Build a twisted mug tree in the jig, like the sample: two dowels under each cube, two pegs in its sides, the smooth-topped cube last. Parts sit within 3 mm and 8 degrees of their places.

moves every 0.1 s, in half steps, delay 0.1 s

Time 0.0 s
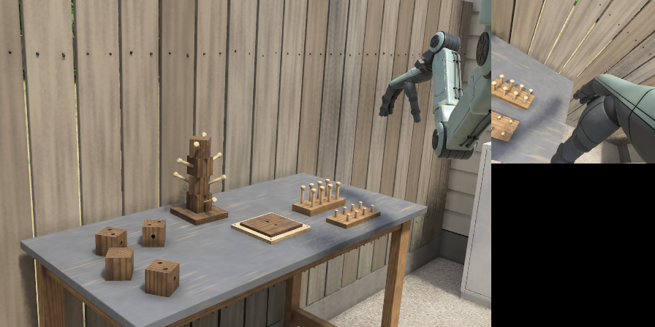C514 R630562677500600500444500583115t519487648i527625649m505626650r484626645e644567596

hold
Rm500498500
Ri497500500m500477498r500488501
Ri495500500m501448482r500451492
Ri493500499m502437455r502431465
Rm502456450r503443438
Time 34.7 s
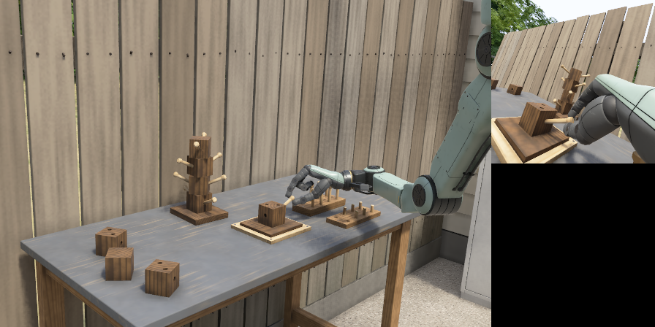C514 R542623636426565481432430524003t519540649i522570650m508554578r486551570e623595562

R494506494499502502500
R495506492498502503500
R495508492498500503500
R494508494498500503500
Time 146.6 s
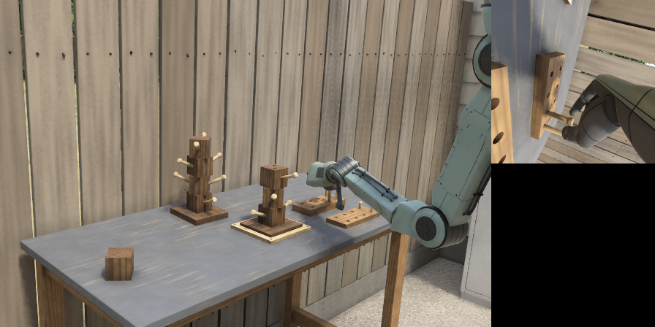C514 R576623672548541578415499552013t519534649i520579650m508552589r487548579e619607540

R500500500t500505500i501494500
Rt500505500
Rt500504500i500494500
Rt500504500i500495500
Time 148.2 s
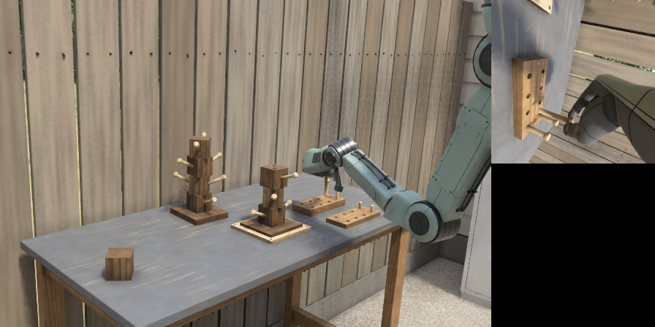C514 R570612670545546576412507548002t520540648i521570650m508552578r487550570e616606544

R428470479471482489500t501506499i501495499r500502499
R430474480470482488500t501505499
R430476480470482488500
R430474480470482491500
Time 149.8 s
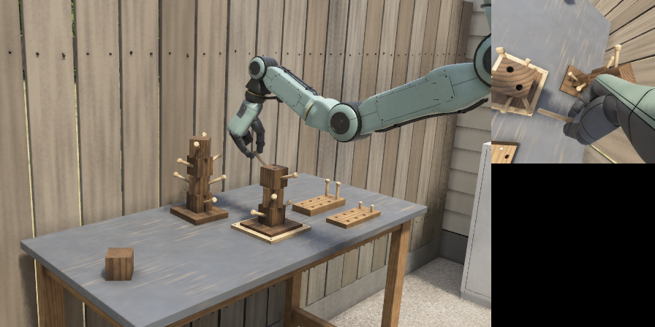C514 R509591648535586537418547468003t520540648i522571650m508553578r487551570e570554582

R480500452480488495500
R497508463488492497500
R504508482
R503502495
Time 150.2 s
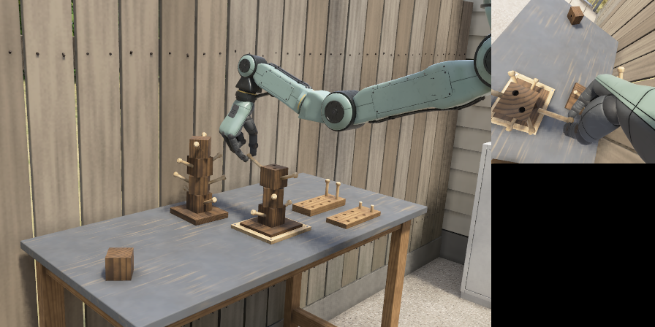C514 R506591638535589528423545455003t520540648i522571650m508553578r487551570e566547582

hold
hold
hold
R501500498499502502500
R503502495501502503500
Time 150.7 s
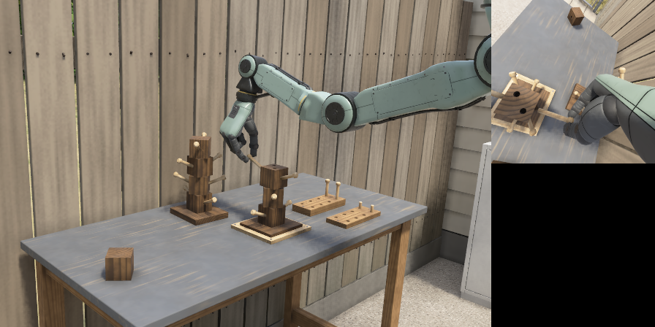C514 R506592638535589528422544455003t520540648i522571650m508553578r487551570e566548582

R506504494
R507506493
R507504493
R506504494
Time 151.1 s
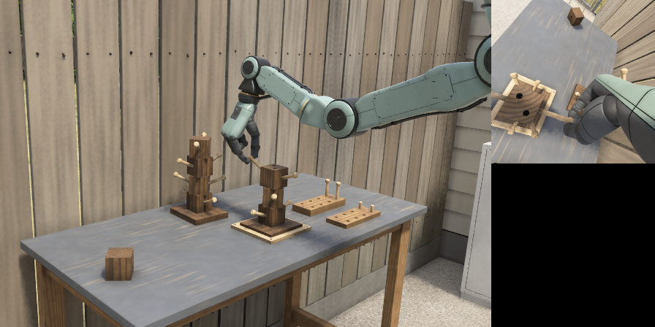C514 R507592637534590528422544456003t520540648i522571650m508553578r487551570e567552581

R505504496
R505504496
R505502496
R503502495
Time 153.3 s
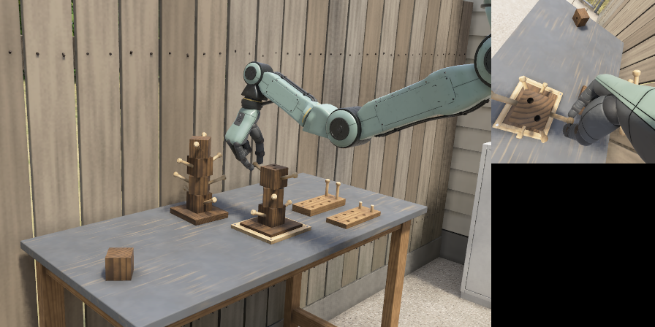C514 R510596633536589526423545455006t519538649i522573651m508553578r487551570e569557579

Rt500496500m500498505r500499506
Rt500499500m500498505r500499507
R499496502t500503500i500498499m499501508r500499506
R491482504t500504500i500495499m499501506
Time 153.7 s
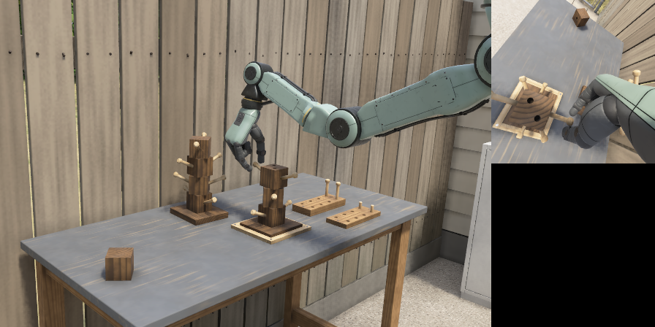C514 R510596633536589526423545455013t519533648i521578651m508551583r487549576e569557579

R485466509499500502500t501506499i501493499m500501500r500500498
R498464537502502508500t500499500i500501500m500501502r500500501
R522470563504506517500t500499500i500502500
R557494564505506519500
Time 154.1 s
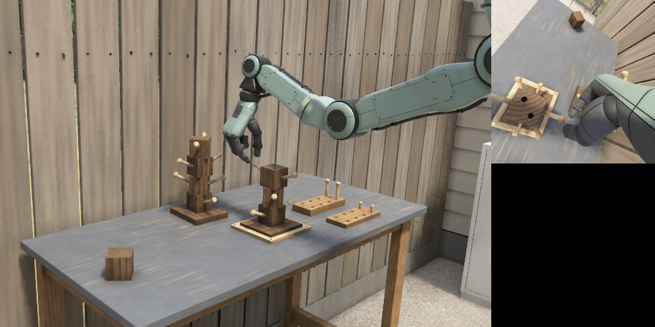C514 R509590637534590527421543456006t520538648i521573650m508552587r487549578e568552581

R585518553506506518500
R597534537505506515500
R599536526505504515500
R600538522505504515500
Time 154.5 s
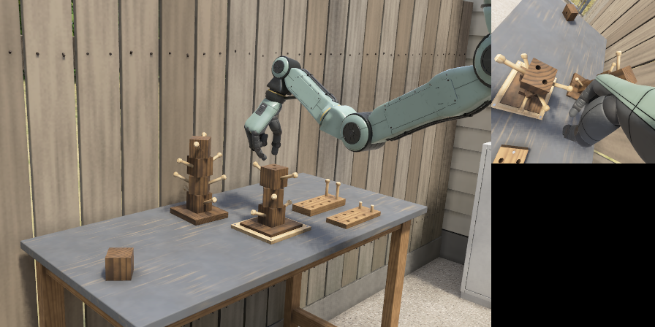C514 R525592648523593529414533462009t519536648i521576650m508553590r487549580e582563585

R601538520505506515500
R600540522503504514500
R598540521503504514500
R597540518504506512500
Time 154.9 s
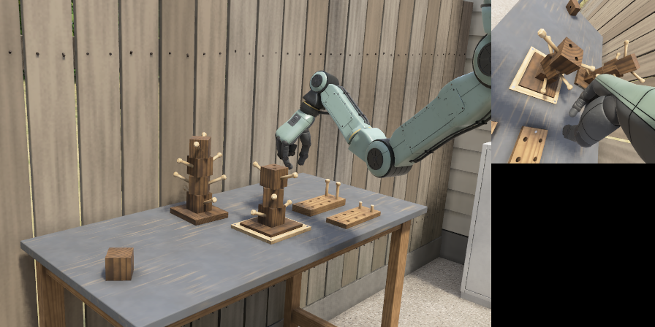C514 R546601653512594532409524465009t519536648i521576650m508553590r487549580e599578582

R598542516506504513500
R598540516505504515500
R600538517503504514500
R599540519504504512500
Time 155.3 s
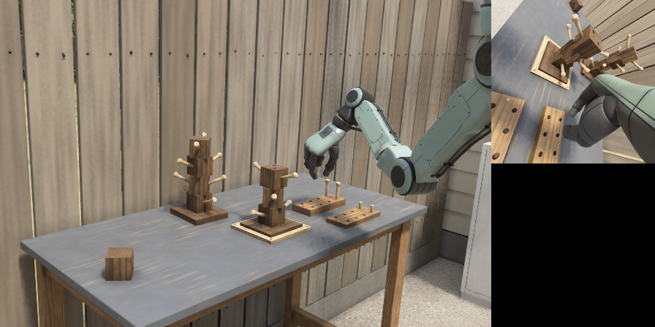C514 R568610657503594535406514469009t519536648i521576650m508553590r487549580e615588577

R597542518506504513500
R594546519505506515500
R590552518503506514500
R575556516504504509500
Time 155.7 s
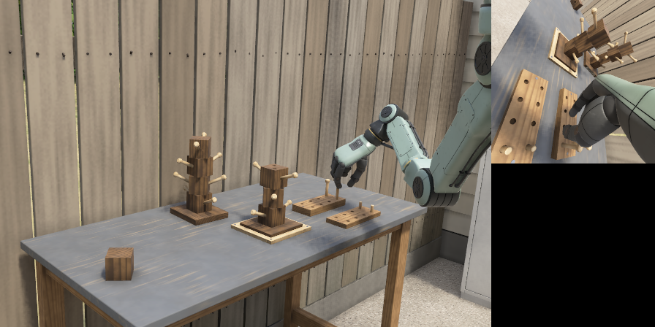C514 R586618661495592538404506472009t520536648i521576650m508553590r487549580e628594572

R555556510503502507500
R528550504502502504500
R509540501
R500520500
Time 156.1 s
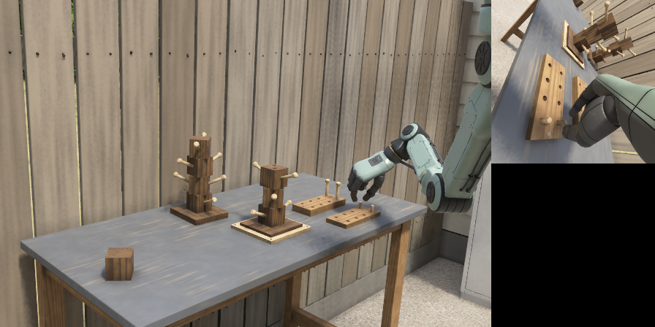C514 R601631664488591540403499475009t520536648i521576650m508553590r487549580e635596569

hold
hold
R500500500t500501500
Rt500504500i500497500
R500500500501500498500
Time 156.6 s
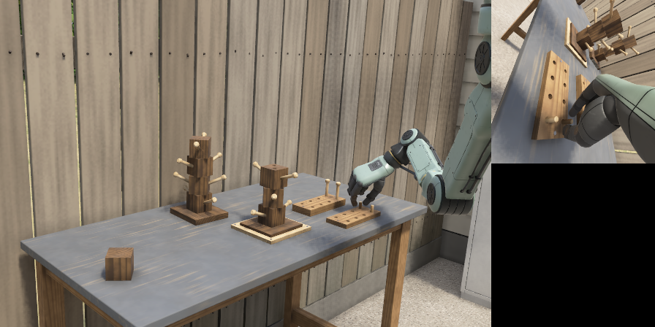C514 R601634664489591541403499475009t520536648i521576650m508553590r487549580e635597568

Rt500504500i500497500
Rt500503500i500497500
Rt500503500i500497500
Rt500503500i500497500
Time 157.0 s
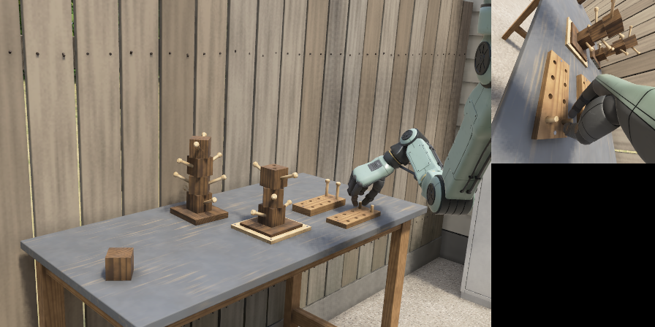C514 R601634664490590541403500475002t520541648i521572650m508553590r487549580e634597568

Rt499503500i500497500
Rt500504500i501496500
Rt500503499i500497499m500500499r500500499
Rt501507497i501493497m500499496r500500497
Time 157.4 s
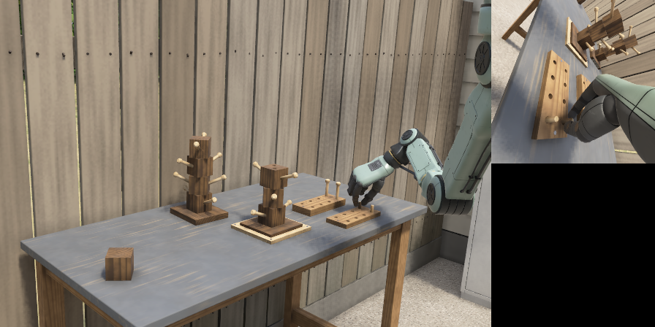C514 R601634664490590541403500475000t519543649i521570650m508553590r487549580e634597568

Rt502511496i502489496r500500496
Rm500500496r500500496
Rm500500496r500500497
Rt501511497m500500496r500500497
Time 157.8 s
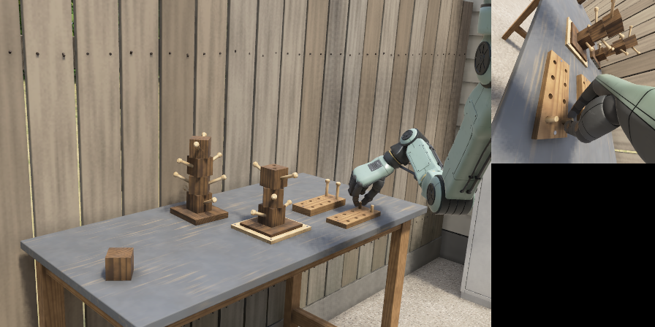C514 R601634664490591541403500475000t520544648i522568650m508552586r487549576e634597568

Rm500500496r500500497
Rm500500496r500501497
R498496499t501509497i501491497m500500496r500501497
R497478498t501508498i501492498m500500497r500501497
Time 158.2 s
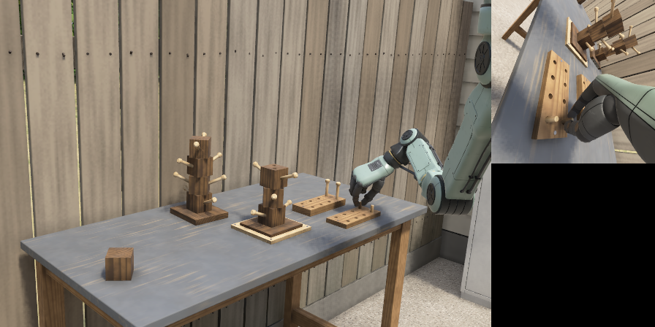C514 R601634664490591541403500475000t520545648i522569650m508553581r487549572e634597568

R492458495t501506498i501494498m500501497r500501497
R472440485499498502500
R448432470499496502500t501505498i500495498m500501498r500502498
R431434460499494502500r500501499
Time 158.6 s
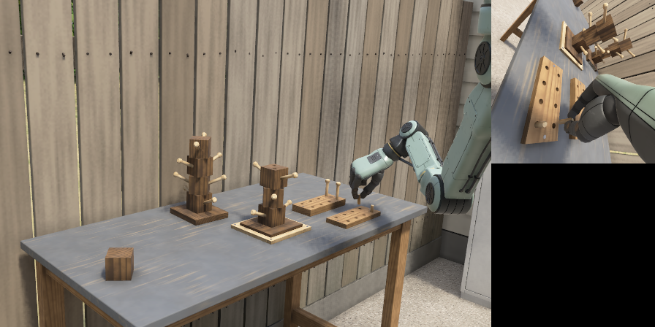C514 R599625662489590541403499475000t520544648i522569650m508553577r487550568e633596569

R421442456499494502500t501505499m500500501
R417446456499494502500i500496499r500500501
R417448456498494503500t501504499
R419448457498494503500m500500501r500499502
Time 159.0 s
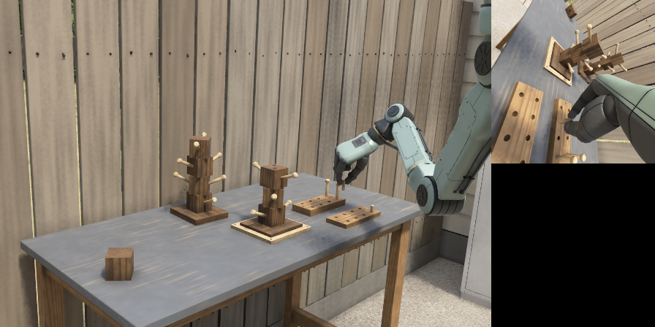C514 R582612653487590541404499471000t520544648i522569650m508554577r487552568e627597567

R418446458498494503500
R416446457499494502500t501504499
R417448456499494502500m500500501
R416450453498494503500
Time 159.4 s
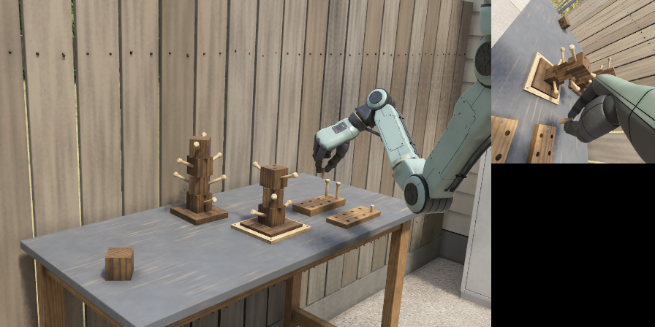C514 R563600643484591539406497467000t520544648i521569650m508554578r487551569e619596568

R418450454498494503500
R417448456498492503500
R416450457
R414460456500494504500
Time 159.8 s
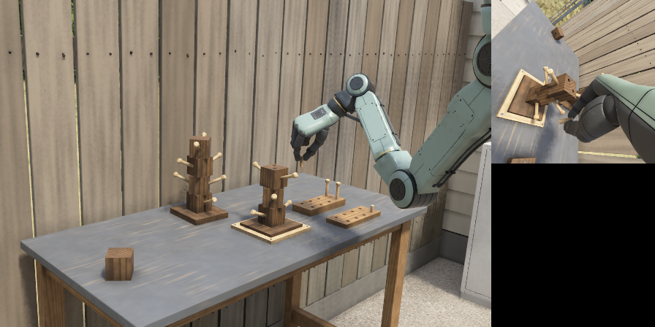C514 R544588633481591537407496463000t521544648i521569650m508554578r487551569e609593569

R416474457500494504500
R441500470499496502500
R468520483
R490520494
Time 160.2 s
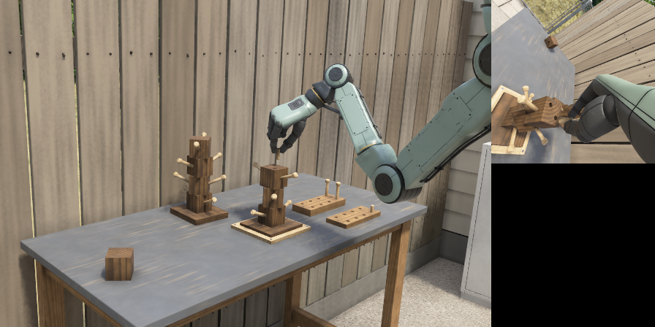C514 R527583624478591536409494459000t521544648i521569650m508554578r487551569e599590568

hold
hold
hold
hold
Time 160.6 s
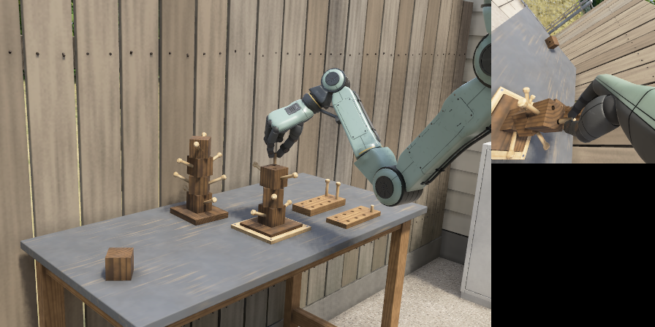C514 R526586623478591536409494459000t521544648i521569650m508554578r487551569e600591567

R500502500
R497504501502498501500
R497504501
R500504500501500498500
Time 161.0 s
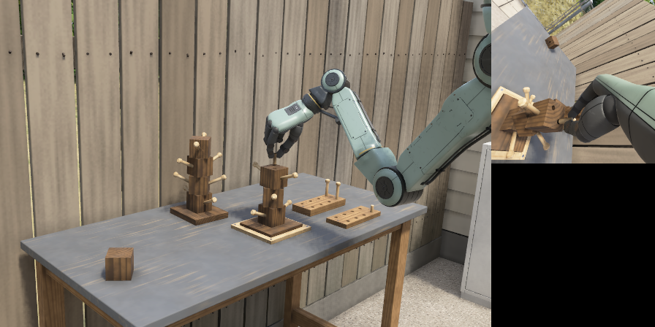C514 R525586624477590536409494459000t521544648i521569650m508554578r487551569e600591566

R500506500
R500506500
R500506500t499504499i501495498
R500506500
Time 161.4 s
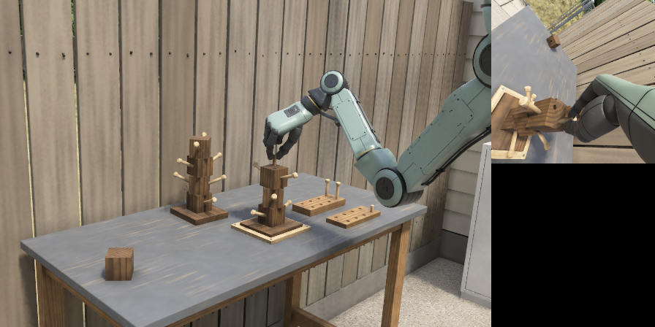C514 R525587624478590537409495459000t521544648i521569650m508554578r487551569e600591566

R501506498
R501506498
R500508500
R500508500
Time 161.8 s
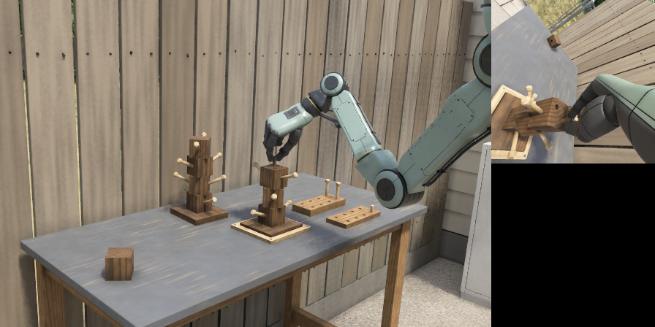C514 R525589624478590537409495459000t520544648i522569649m508554578r487551569e600592565

hold
hold
hold
R500500500t501504499
R500502500t500502500i500498500
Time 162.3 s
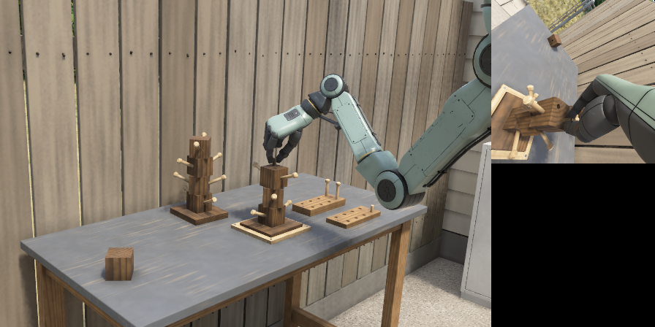C514 R525590624478590537409495459000t520544648i522569649m508554578r487551569e601592565

Rt500499500i500501500
hold
Rt500499500
Rt500499500i500501500
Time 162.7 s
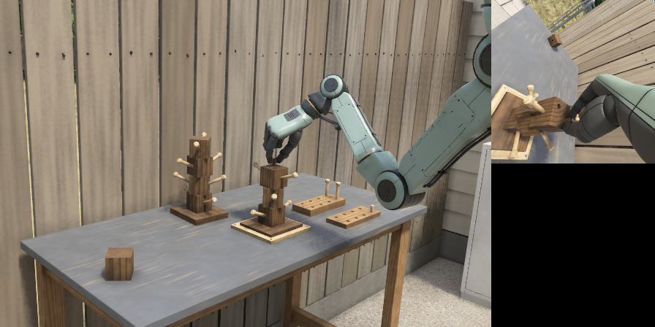C514 R525590624478590537409495459000t520542649i522570650m508554578r487551569e601593565

Rt500498500i500502500
Rt500497500i499504500
Rt500496500m500500502r500499503
Rt500496500m500499506r500499506
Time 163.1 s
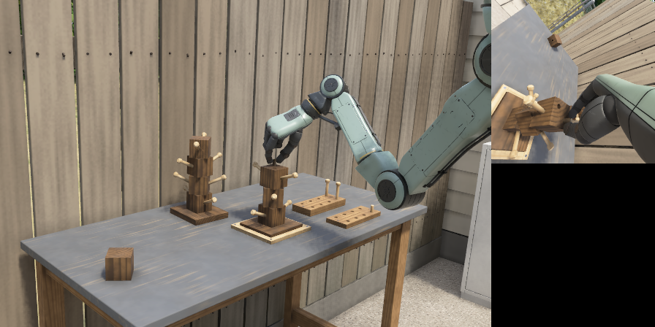C514 R525590624478590537409495459004t519540649i521573649m508554579r487551570e601593565

R500496500i500502500m500501505r500499507
R503480502m500502504r500499506
R513462506500502500500m500500503r500499504
R544466516500506500500m500500503
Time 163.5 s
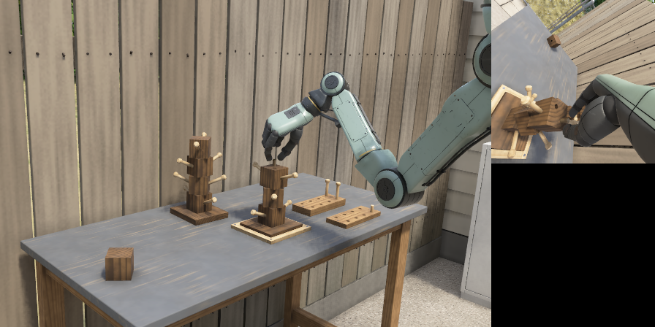C514 R526587624478590537409495459009t519537649i521575650m508554584r487549578e600592566

R573482526500510500500r500500501
R586510532498510499500m500500502r500500501
R590534533499510497500
R589548534499510497500
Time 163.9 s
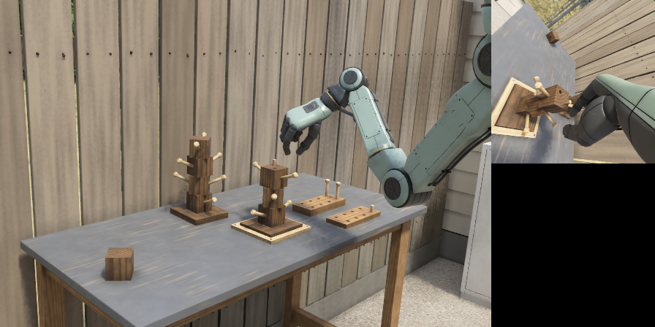C514 R542586630481591538407495465009t519537649i521576650m508554588r487548580e606592568

R587548535501512498500m500499501
R585548534501512498500
R587548535499510497500m500499501
R587550535500510496500
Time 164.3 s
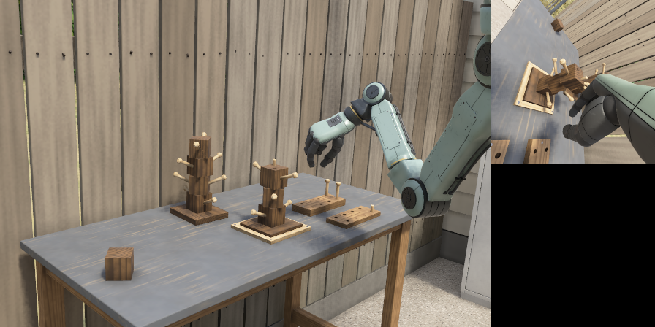C514 R559595636484590539404495472008t519537649i521576650m508553589r487548580e617597564

R585550534502512497500
R587552530501512498500
R587550530499510497500
R586550532500510496500
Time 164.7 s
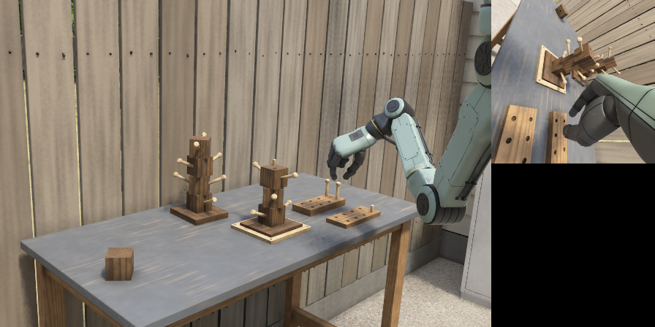C514 R581608645489591541402497481008t519537649i521576650m508552589r487548580e626601561

R585550534502510497500
R582554534501512498500
R578558534499510497500
R563560527500508496500
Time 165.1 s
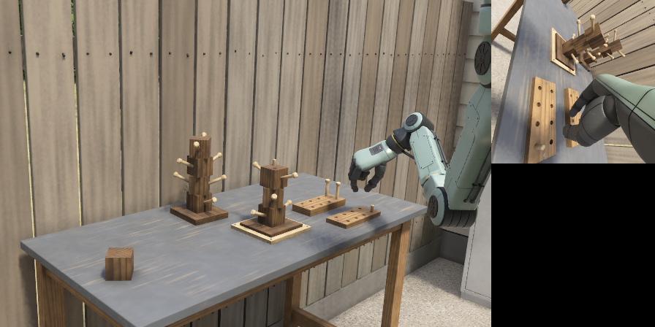C514 R600620652493591541401498489008t519537649i521576650m508552589r487548580e633602559

R548560518502506497500
R525554509501504498500
R506540501
R498520499
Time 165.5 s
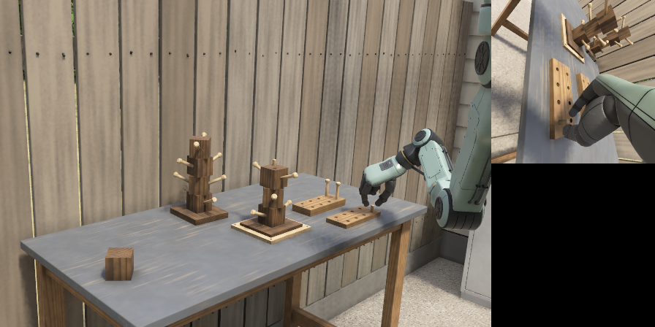C514 R609632656496591541400499492008t519537649i521576650m508552589r487548580e636602557

R498506499
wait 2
R500500500t500503500i500499501
Rt500505500i500497501
Ri500496500
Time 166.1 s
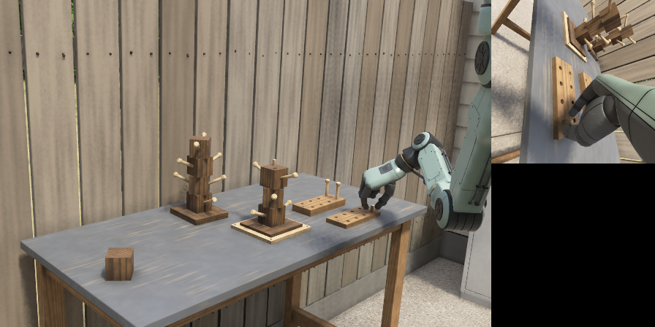C514 R609634656496591542400499492008t519537649i521576650m508552589r487548580e636603556

Rt500504500i500494500
Rt500504500i500494500
Rt500504500i501495500
Rt500500499i500498499
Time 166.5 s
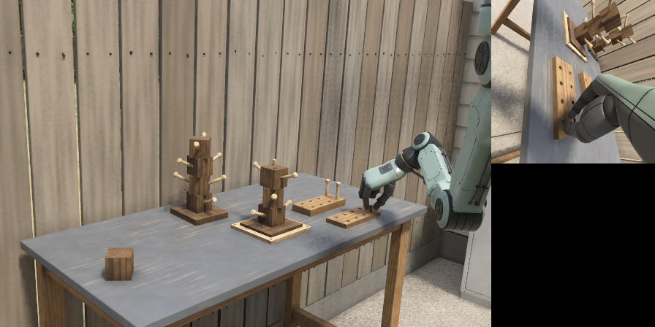C514 R609634656496591542400499492000t519543649i521570651m508552589r487548580e636603556

Rt501505498i501494498m500500499r500500499
Rt501510497i502490497m500500496r500500496
Rt501513496i502487496
R500496500t501511497i501489496m500500496r500500496
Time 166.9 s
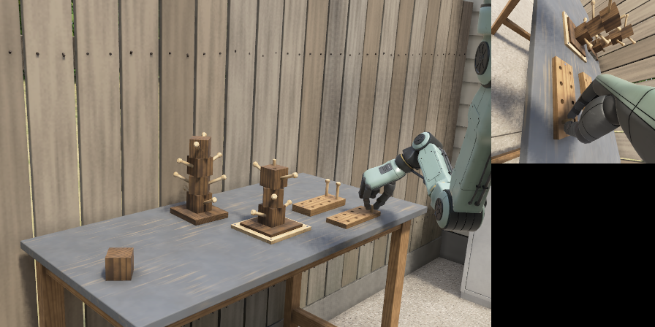C514 R609634656496591542400499492000t519543648i522568650m508552588r487548578e636603556

R498480499t501509498i501490497m500500496r500500497
R493460496t501508498i501492497m500500496r500500497
R471444487500496500500t502507498i501493498m500500496r500500497
R449434476500494500500i501494498m500500496r500501497
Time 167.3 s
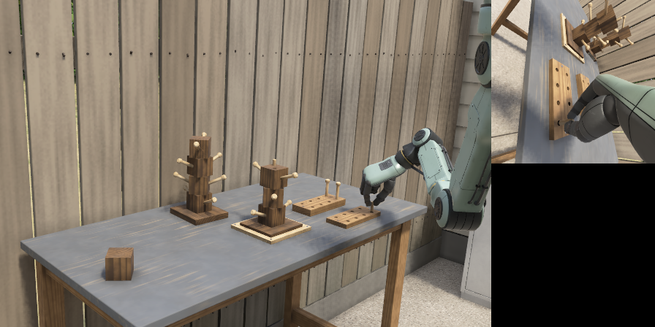C514 R609629655496591542400499492000t519544649i522567650m508553582r487549574e636603557

R434436466499492502500t502506498m500500496r500501497
R424444460499490502500m500501497
R419448459499490502500i501494498r500501498
R419452459498490503500i501495498m500501500r500502499
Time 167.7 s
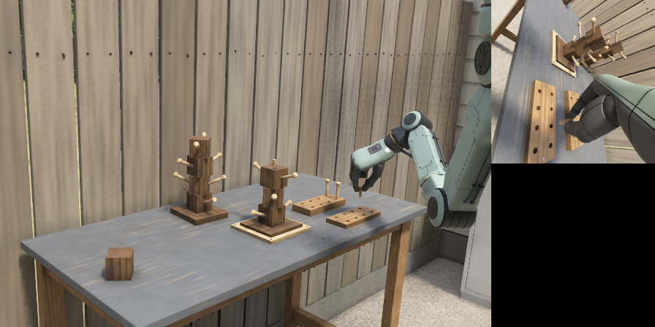C514 R595615648493591542401499486000t519543648i522567650m508553577r487549570e632602558

R418452461498490503500m500500501
R418452461498490503500
R417450460498490503500t501505499r500500501
R417450460501488503500
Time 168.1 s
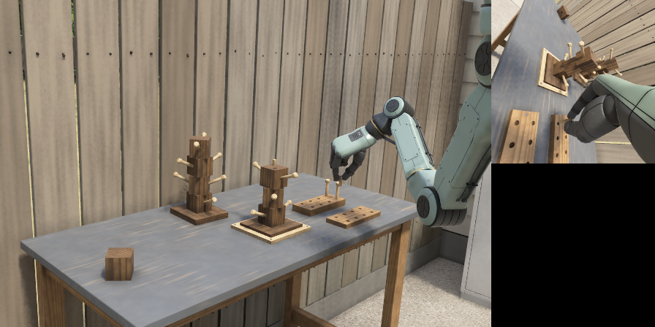C514 R576605639489591540402498479000t520544648i522568650m508554578r487551569e625601559

R417452460501488503500
R418454458498490503500m500500501
R419452459498490503500
R419452459498488503500
